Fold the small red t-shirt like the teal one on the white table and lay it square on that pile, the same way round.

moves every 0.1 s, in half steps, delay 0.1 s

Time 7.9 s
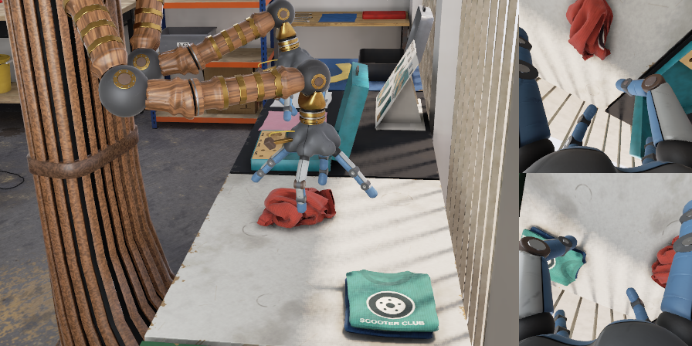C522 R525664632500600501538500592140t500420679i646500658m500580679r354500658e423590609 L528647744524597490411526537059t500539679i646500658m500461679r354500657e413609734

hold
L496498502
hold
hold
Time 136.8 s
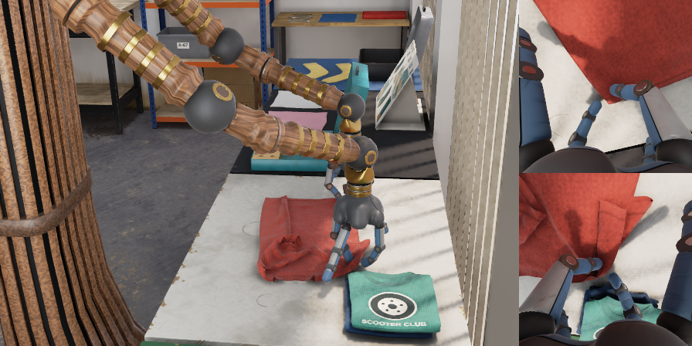C522 R553712634500600500579500439026t500477679i646500657m500522679r355500659e468596593 L559713725500600500402500478029t500525679i644500659m500476679r354500658e469603764

R498506499 L498506496
R498504499 L497504498
R497502498 L497502501
hold
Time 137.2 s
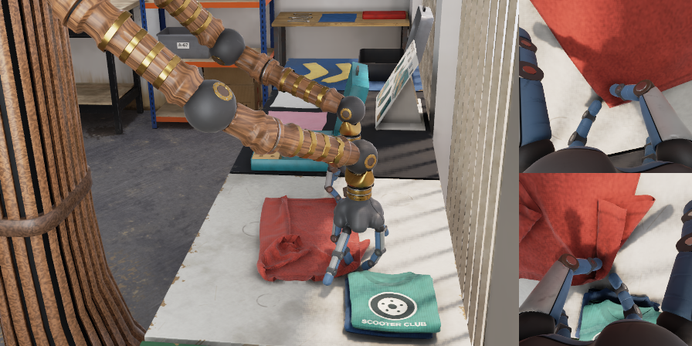C522 R553714634500600500580500439025t500478678i646500657m500523679r355500659e468596594 L559714725500600499402500478029t500525678i644500659m500476679r354500658e470603763

Rt500499501
Lt500500501
L498500499
hold
Rt500502500m500497500 Lt500498500i502500498m500503500
Rt500504500m500495500 Lt500495500m500505500
Rt500504500
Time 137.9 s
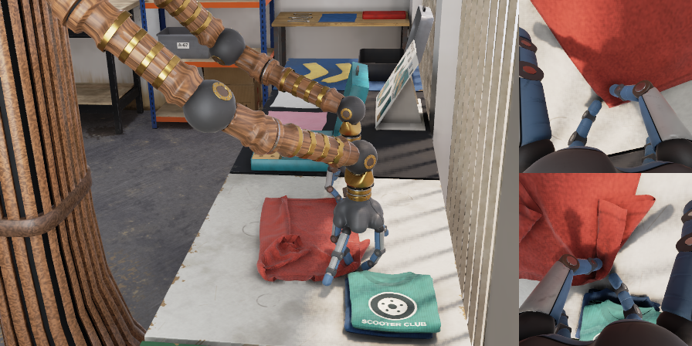C522 R553714634500600500579500439023t500479679i646500657m500522679r355500659e468596594 L559714725500600499402500478026t500523679i644500660m500477679r354500658e470603763

Rt500504500m500495500 Lt500496500m500505500
Rt500504500m500495500 Lt500496500m500505500
Rt500504500m500495500 Lt500496501m500505500
Rt500504500m500494499 Lt500496501m500506500
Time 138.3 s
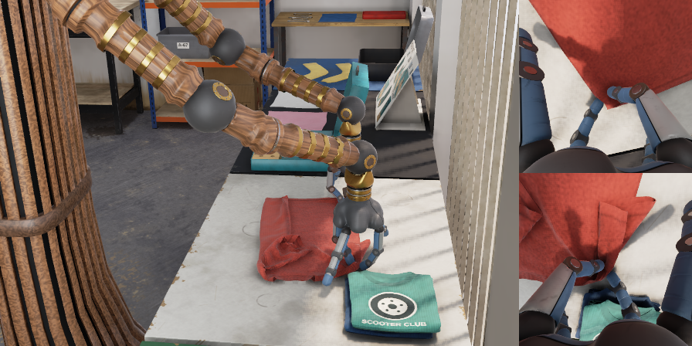C522 R553714634500600500579500439012t500484679i646500657m500516679r355500659e468596594 L559714725500600499402500478014t500517678i643500660m500483679r354500658e470603763

Rt500504500m500494499 Lt500496501m500506500
Rt500504500m500494500 Lt500495500m500506500
Rt500505500m500495500 Lt500495500m500506499
Rt500505500m500494501 Lt500495500m500507500
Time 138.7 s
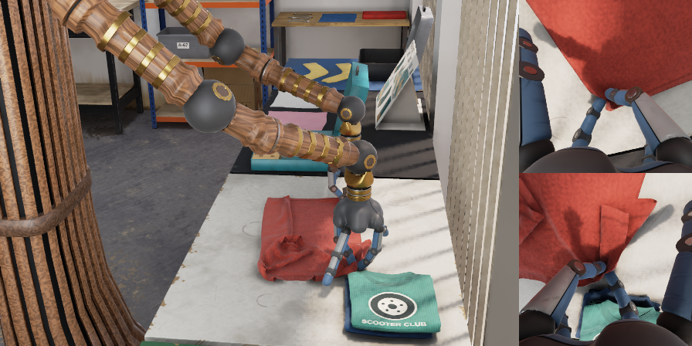C522 R553714634500600500579500439003t500488679i646500657m500510680r355500659e468596594 L559714725500600499402500478002t500511679i643500660m500489680r354500658e470603763

Rt500506500m500492501 Lt500499500m499508501
R498500499t500500499m500491499 Lt500500499m499509499
Rt500514491i497500503m500477487r501500500 Lt500485492i501500499m499520487r503500502
Rt500527482i494500505m500459472r504500503 Lt500472483i498500502m499534471r507500506
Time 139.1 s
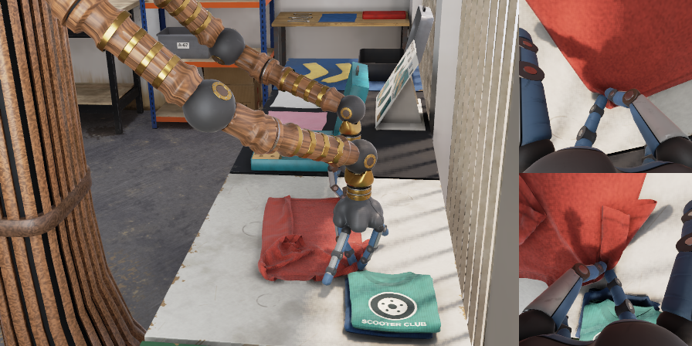C522 R553713634500600500579500439000t500488681i646500657m500508683r355500659e468596594 L559713725500600499402500478000t500513681i643500660m501493682r354500658e470603763

Rt500537474i492500506m500448458r507500506 Lt500463474i494500505m500545456r508500506
Rt500536474i492500506r507500505 Li492500506r508500506
Ri492500506m500448457r506500504 Lt500467475i491500506r508500506
Ri492500505r505500504 Li494500504m500548457r508500505
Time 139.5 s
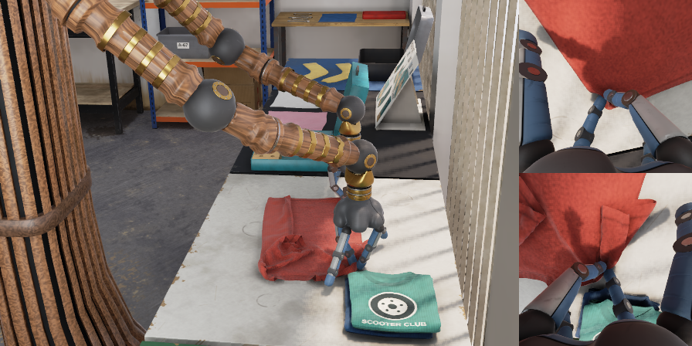C522 R553713634500600500579500439000t500489681i638500664m500507682r365500667e468596594 L559714725500600500402500478000t500509679i635500667m500490681r363500664e470603763

R496502499i492500505r508500505 Li498500501r508500505
Ri492500505r508500505 Li502500499r508500505
Ri493500504r505500503 Li503500498r508500504
Ri493500504r504500502 Lr507500504
